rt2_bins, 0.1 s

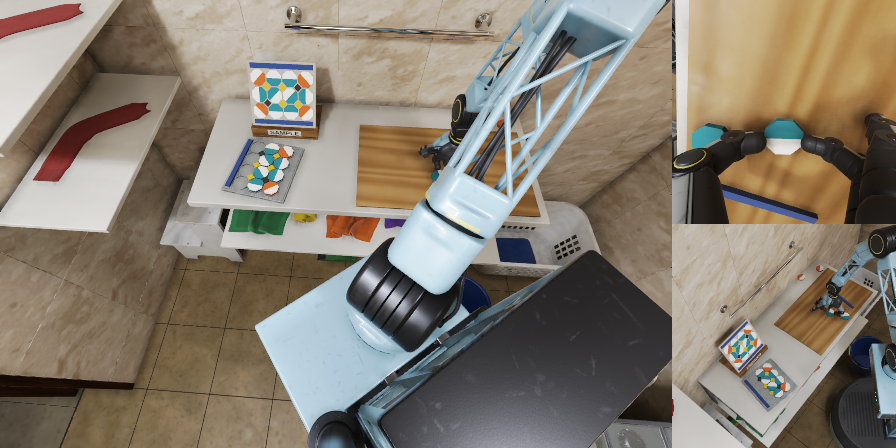R 344 -472 21, 3 -1 -100, 92 -40 3, 41, tips 0 -34 158, 30 110 169, 0 31 160, -30 107 170. Camera -5 167 854, 40 -26 -88, -55 -84 0

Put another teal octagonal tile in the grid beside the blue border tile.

0 128 128 129 128 128 128 211 128 128 128 128 128 128 128 128 128 128 128 128
